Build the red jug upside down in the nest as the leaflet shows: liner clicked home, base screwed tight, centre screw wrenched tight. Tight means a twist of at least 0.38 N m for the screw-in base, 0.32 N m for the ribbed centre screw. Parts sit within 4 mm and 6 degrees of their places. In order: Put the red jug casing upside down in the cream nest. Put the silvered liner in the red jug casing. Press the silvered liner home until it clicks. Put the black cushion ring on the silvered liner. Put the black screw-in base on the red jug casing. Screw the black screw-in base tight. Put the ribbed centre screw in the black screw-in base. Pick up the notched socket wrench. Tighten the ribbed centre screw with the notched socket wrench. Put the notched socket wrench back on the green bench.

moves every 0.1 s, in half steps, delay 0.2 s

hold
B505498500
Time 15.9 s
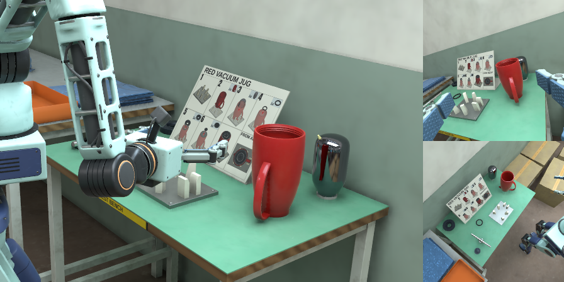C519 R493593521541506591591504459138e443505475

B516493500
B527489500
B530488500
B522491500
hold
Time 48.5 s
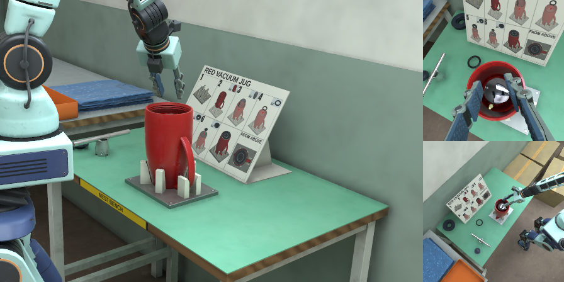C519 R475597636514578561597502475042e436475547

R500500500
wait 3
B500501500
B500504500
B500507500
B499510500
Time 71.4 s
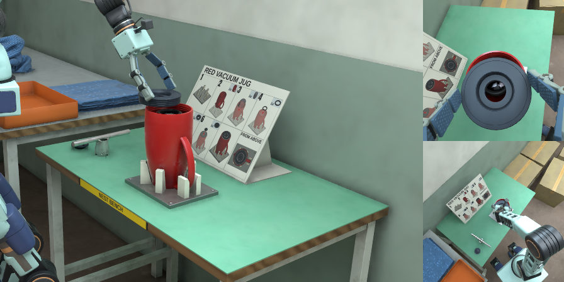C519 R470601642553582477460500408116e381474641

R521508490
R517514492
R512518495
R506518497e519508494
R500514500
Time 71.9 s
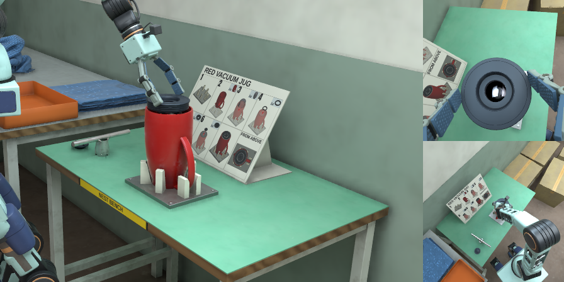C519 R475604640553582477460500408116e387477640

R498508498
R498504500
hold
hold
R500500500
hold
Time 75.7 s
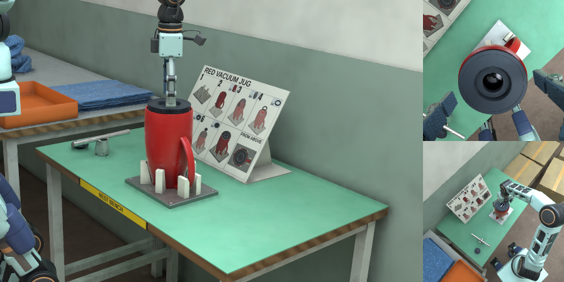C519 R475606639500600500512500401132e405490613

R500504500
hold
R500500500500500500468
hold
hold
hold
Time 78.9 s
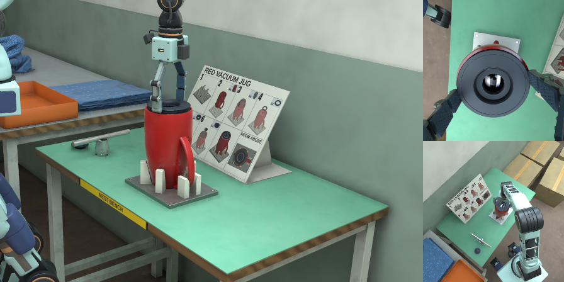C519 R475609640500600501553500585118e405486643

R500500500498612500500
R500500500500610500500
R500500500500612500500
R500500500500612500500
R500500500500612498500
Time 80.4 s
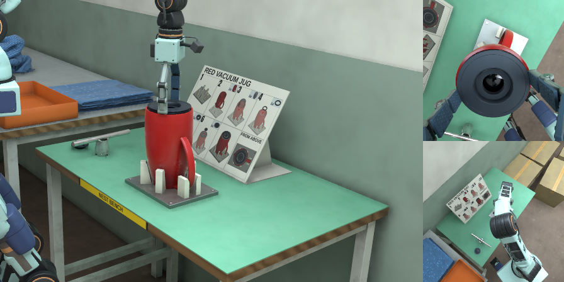C519 R475609639500600501478501403119e406493666

R500498498498494498500
R500498500498474500500
R498500502498446500500
R500500500500418500500
R498500500500398500500
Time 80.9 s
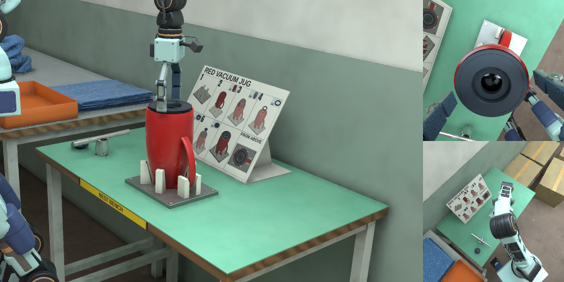C519 R475609639500600500484500401132e406493666

R500500500498388500500
R500500500498386500500
R500500500500388502500
R500498500500388502500
R500500500500388500500
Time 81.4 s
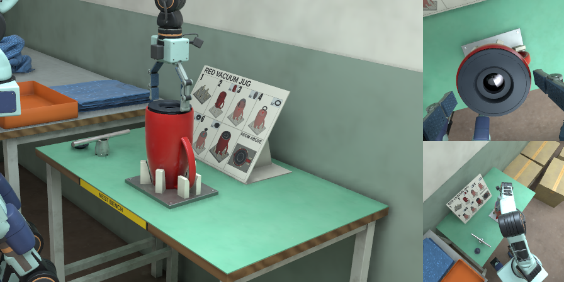C519 R475609640500600499571499429132e405489658

R500500500500388500500
R500500500500388500500
R500498500500388500500
R500498500500388500500
R500500500500388500500
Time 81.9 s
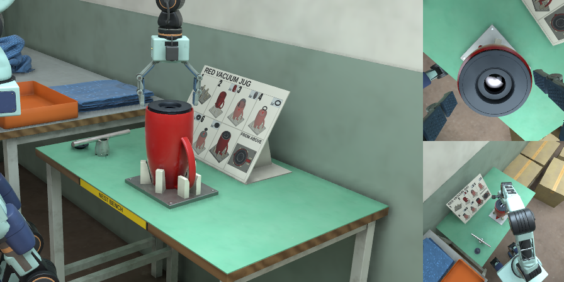C519 R475609639500600500595500530132e405487649

R500500500500390500500
R500500500498390502500
R500500500498390500500
R500500500500388500500
R500500500500388502500
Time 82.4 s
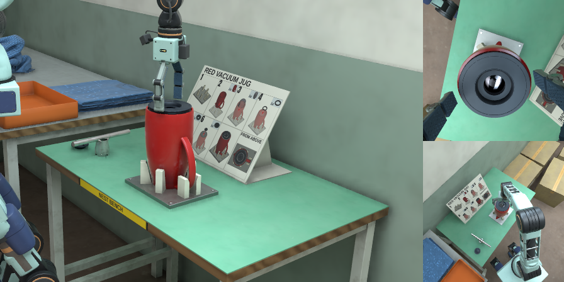C519 R475609639500600500519500598132e405486641

R500500500500388502500
R500500500500388500500
R500500500500390500500
R500500500500388500500
R500500500500388500500
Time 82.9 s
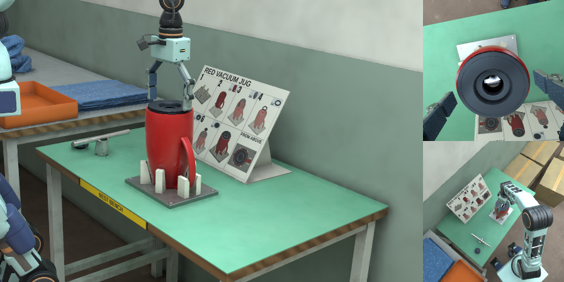C519 R475609639500600500422500563132e405486633

R498500500500388500500
R498500500500388500500
R500500500500386500500
R500500500500392500500
R500500500500410500500
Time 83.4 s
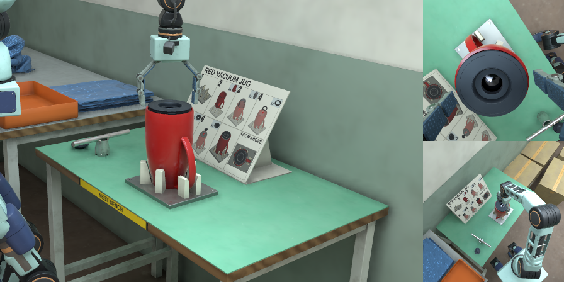C519 R475608639500600500408500461132e405487624

R500500500500434500500
R500500500500464500500
hold
R500500500
hold
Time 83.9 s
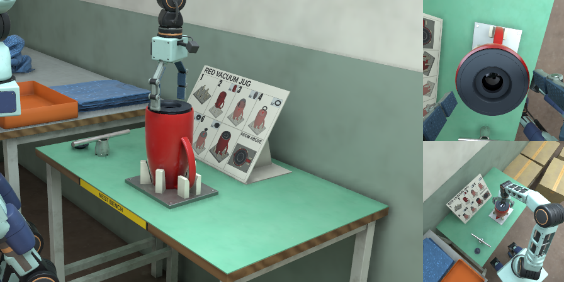C519 R475608639500600500458500409132e406489619

hold
R502500500
R504502500500500500468
hold
hold
hold
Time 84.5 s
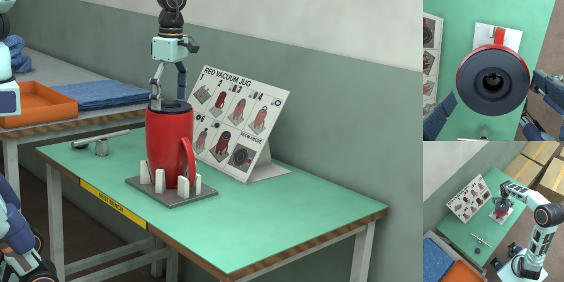C519 R475609639500600500458500409132e406489618

hold
R500500500
R500500500500504500500
R500500500500526500500
R500500500500552500500
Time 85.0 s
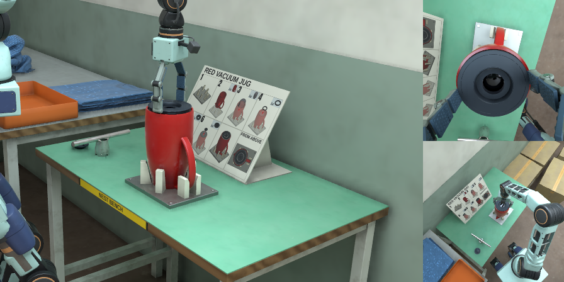C519 R475609639500600500458500409118e406489618

R500502500500580500500
R500502500500600500500
R500502500500608500500
R500502500500608500500
R500500500500608500500
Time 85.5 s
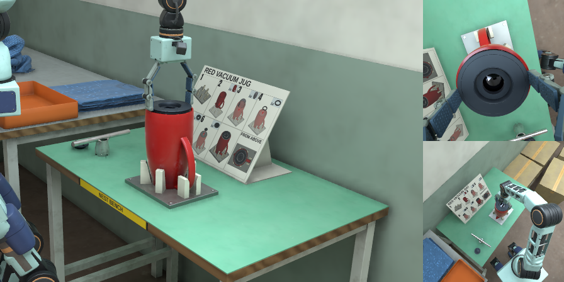C519 R476609640500600500415500447118e406488623

R500500500500610500500
R500500500500610500500
R500500500500610500500
R500500500500608500500
R500500500500610500500
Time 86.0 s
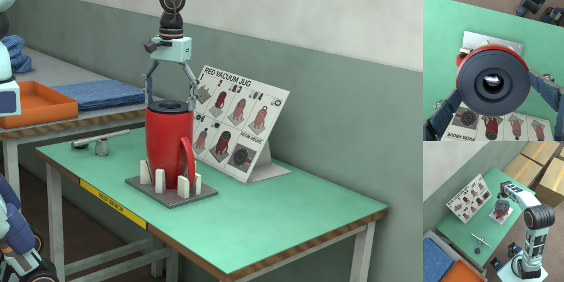C519 R476609640500600500412500548118e405487632

R498500500500610500500
R498500500500610500500
R500500500500610500500
R500500500500610500500
R500500500500608500500
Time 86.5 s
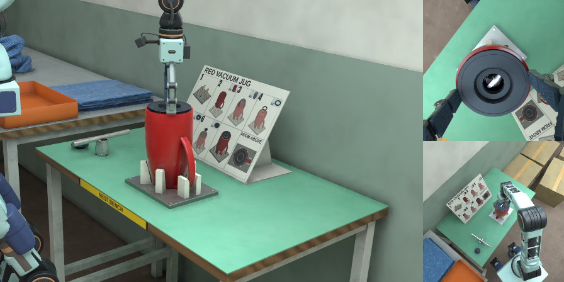C519 R476609640500600500498500600118e405486640

R500500500500608500500
R500500500500608500500
R500500500500610498500
R500500500500610498500
R500500500500610498500
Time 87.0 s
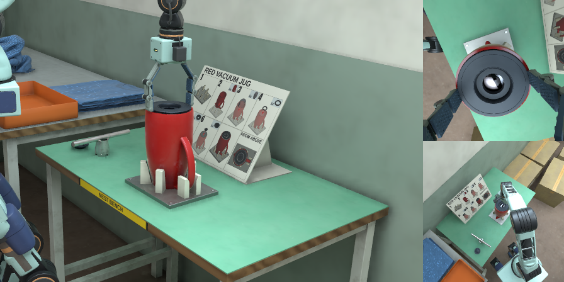C519 R476609639499600500586500551118e406488648

R500500500500610498500
R500500500500608498500e499504524
R500500500500610498500
R500500498500606498500
R500500500500594498500
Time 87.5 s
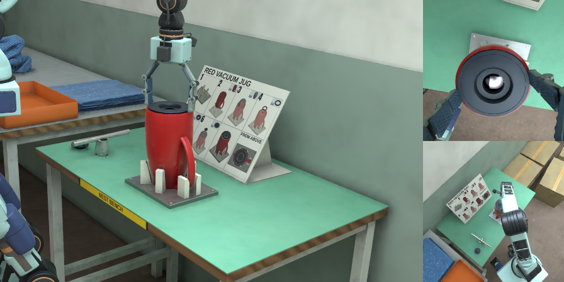C519 R475610640499600500587500450118e406489656

R500498500500578498500
R500498500498562500500
R500498498498552500500
R500498498498540500500
R500498498498530500500
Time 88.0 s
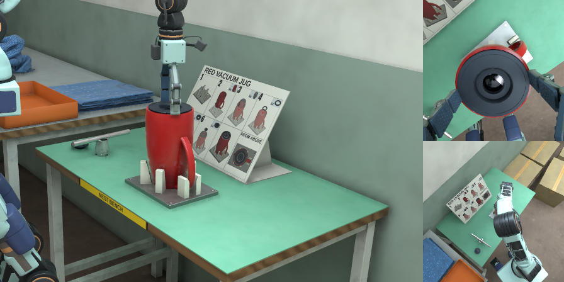C519 R476610640500600501523501403118e406492663

R500498498498518500500
hold
hold
R500498498498504500515
R500498498498504500514
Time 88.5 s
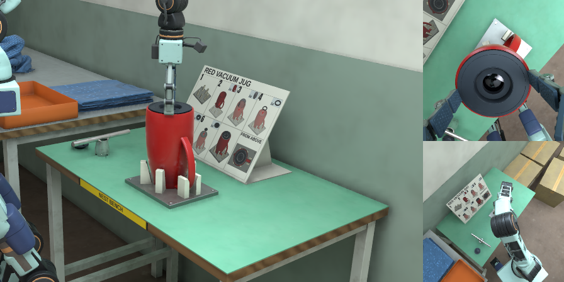C519 R476610640500600501502501400118e406493665

hold
hold
R498488502
R496462502
R485444514504500502500
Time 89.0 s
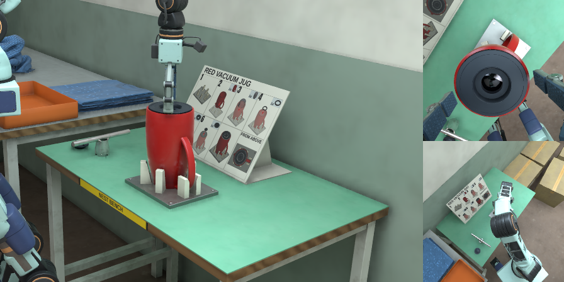C519 R476610639500600500500500400132e406493666

R465440532509500505500
R443458550511500509500
R428484564513500513500
R425508570518500514460
R425524570518500514460
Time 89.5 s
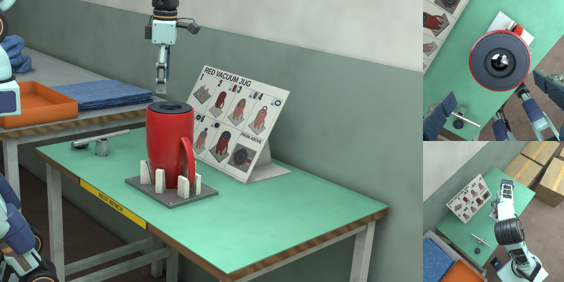C519 R468597646497600505500505400132e396485664

R427532568518498514460
R427538568519492512460
R429542566523474508462
R430544564528446499500
R430546564533424490500
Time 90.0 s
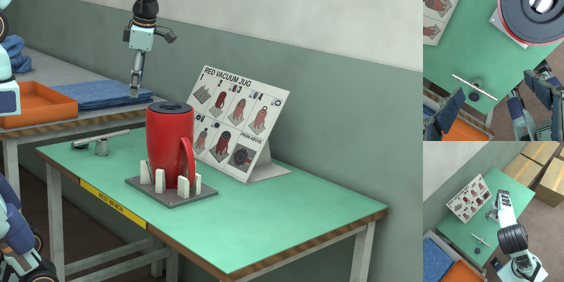C519 R448603665485597521501521402100e390482663

R430548564538414484500
R432552562540412480500
R434554559540412476500
R436556559535414470500
R436558559532416464500
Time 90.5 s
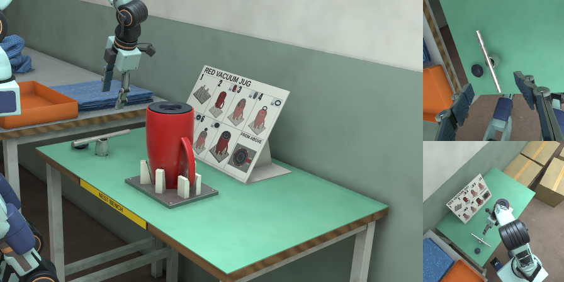C519 R428617683473589536564544437076e395484661

R438560557530416463500
R440562555530416463500
R444564554528420463500
R447568550524426465500
R456564541519444474500e548548515
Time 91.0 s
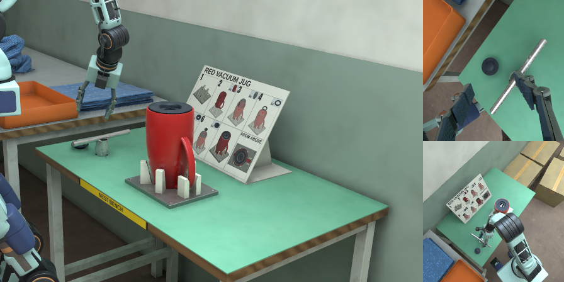C519 R410633699470586540595525519076e403490663

R471552527510470485500e543544509
R484536516505488493500e531532505
R495516507e514516500
Re504504498
hold
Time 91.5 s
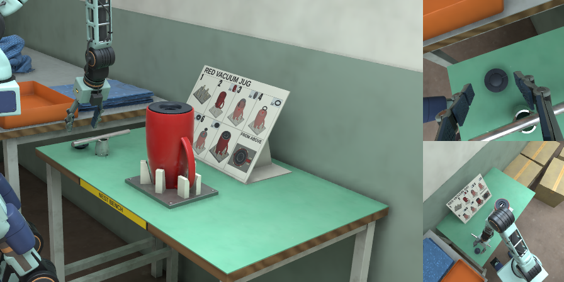C519 R400648709470587540581500559076e415501666

hold
R495518507
R491536513
R492544515
R491544513
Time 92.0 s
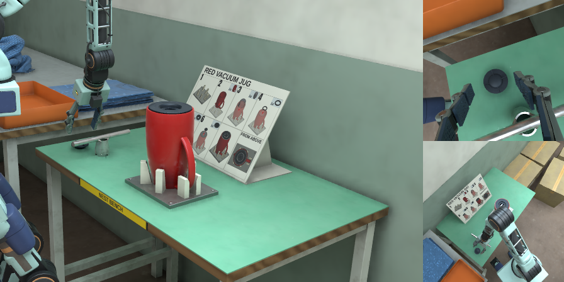C519 R400650710470587540581500559076e417503666

R493538509
R497530506
R498516504
hold
R500500500
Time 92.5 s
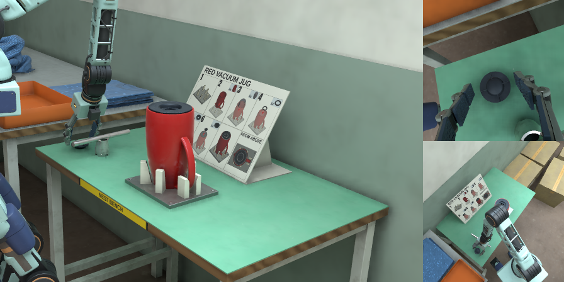C519 R398661713470586540581500559076e425514668

R500500500500500500466
hold
hold
hold
hold
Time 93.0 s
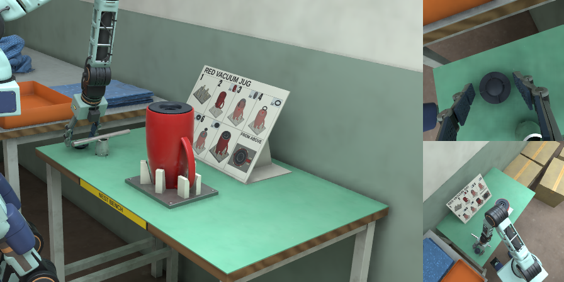C519 R397662713470586541581500559068e425515668

hold
hold
hold
R502474498
R504448496
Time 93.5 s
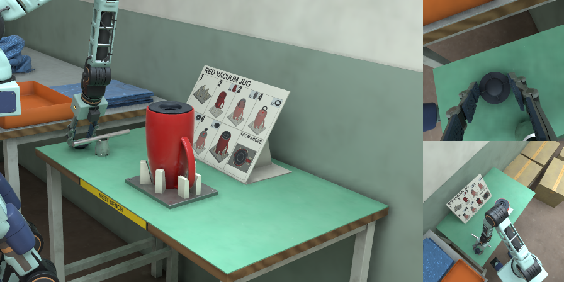C519 R398662713470586541581500559055e425515668

R515430486
R527422475
R540418461
R547420453
R553424448
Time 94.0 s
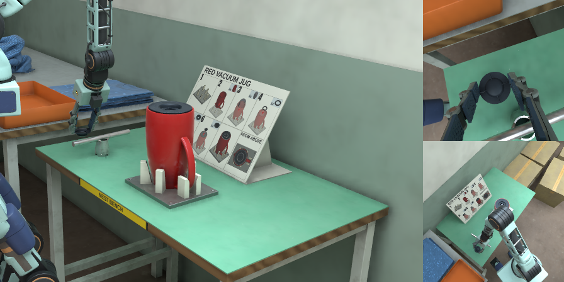C519 R401647710471587541581500559055e415500665

R556428446
R558432443
R560436441500502500500
R560438441500516500500
R562440441500532500500
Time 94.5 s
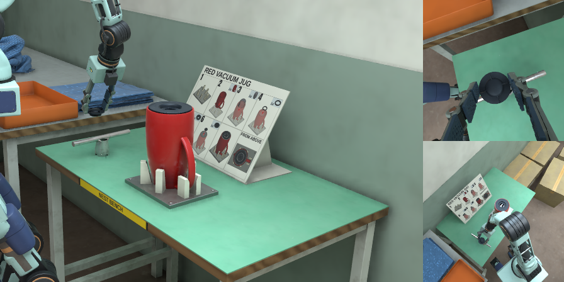C519 R415626696471586541581500559055e401486656

R564442439500550500500
R568442436500564500500
R568444436500568500500
R570446436500570500500
R570450436500572500500
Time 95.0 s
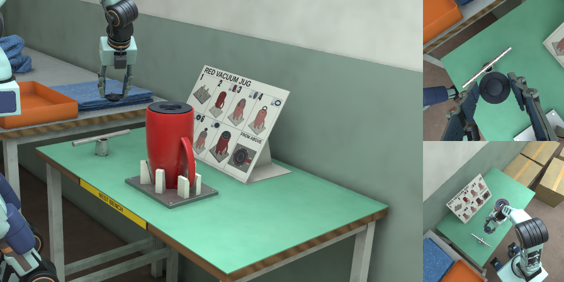C519 R433610679487586549597500526055e390478646

R569454434500572500500
R571456432500570500500
R571460432500570500500
R573466430498572500500
R575476428498570498500
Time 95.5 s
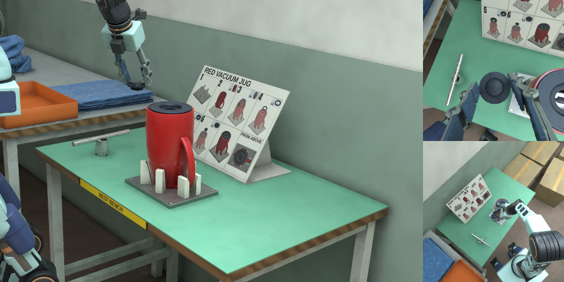C519 R452596661520586546591501460055e377473640

R573494430500564498500
R566514437500554498500
R545534455498536498500
R522542478498516498500
R505528493498506500500
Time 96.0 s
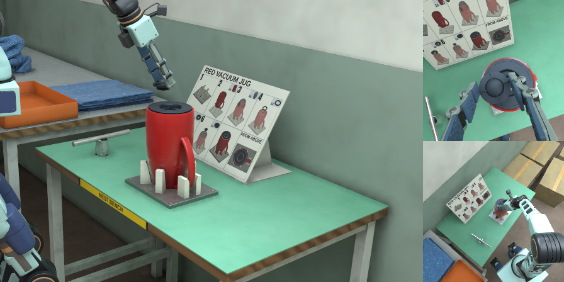C519 R472592642543587526551501414055e378473640

R500510500500502500500
hold
hold
R502510502
R505522506
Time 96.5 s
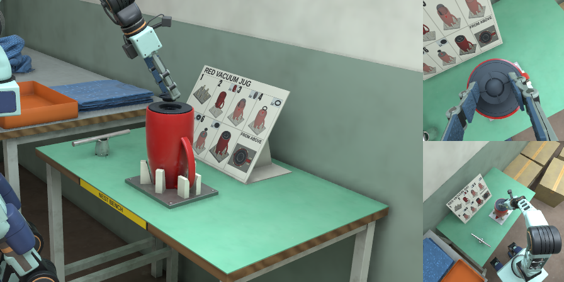C519 R475598639545586522544500410055e384475640

R505526506
R500524502
R498520500
R500516500500500500515
R500508500500500500511
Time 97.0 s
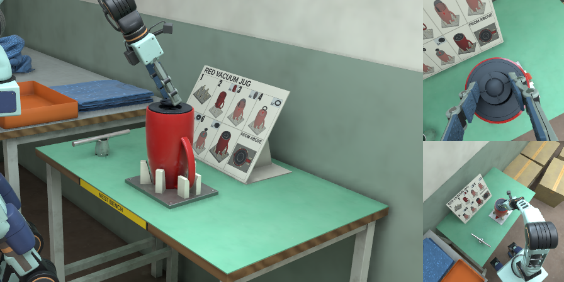C519 R475603640545587522544500410055e388477641

hold
hold
hold
hold
R494474501498498500500
R488446505496492498500
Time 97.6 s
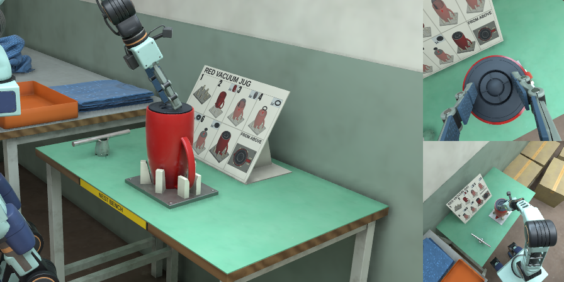C519 R475605640545586522544500410066e389477640

R488436534485472494500
R489446566474450487466
R485472588464430482500
R476500593455414479500
R468520592451408477500
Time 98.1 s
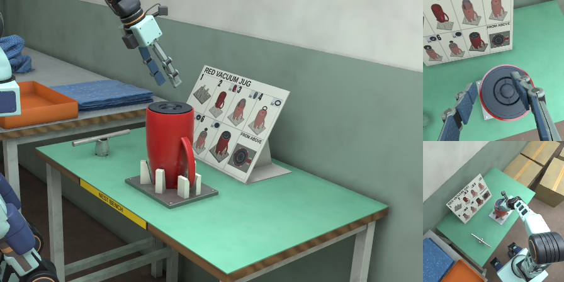C519 R472592649545586522566484427063e377473641

R459530587451408479500
R452534580452408487500
R447540572451406493500
R441544567452406499500
R436546561454406503500
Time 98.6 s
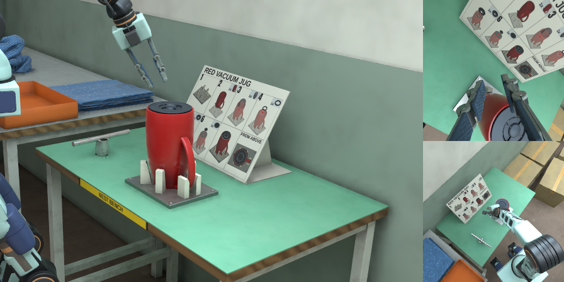C519 R461599673541589520588455517032e374473645

R434548555458404505500
R431550550462402506500
R430552544464400506500
R430554542469400509500
R428558538473400511500
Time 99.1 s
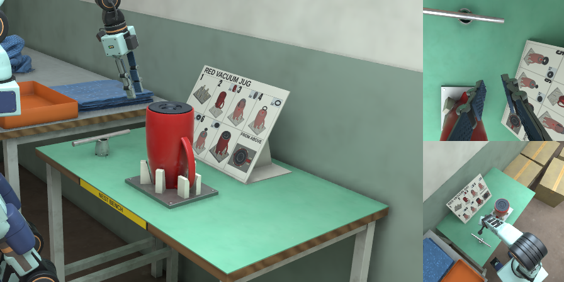C519 R443613688523596512532481593032e378475655

R429560532477400515500
R429566528482406516500
R436570523486420516500
R453568515491448511500
R473554509497476506500
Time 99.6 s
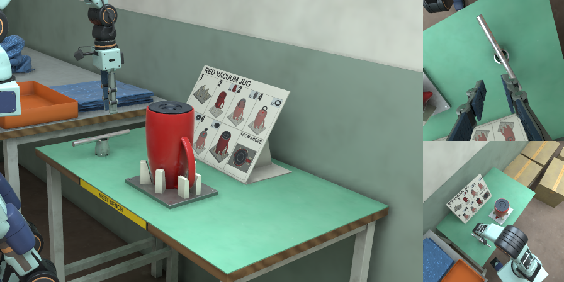C519 R424630697505600502444501583032e388482665

R486530503500492504500
R496510500
hold
hold
R501516506
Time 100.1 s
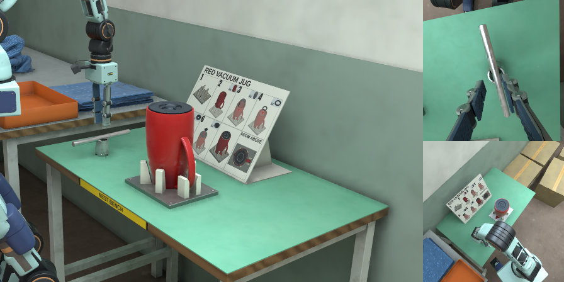C519 R418639699500600500430500571032e396489672

R499534510
R499544508
R499544506
R498540502
R500532500
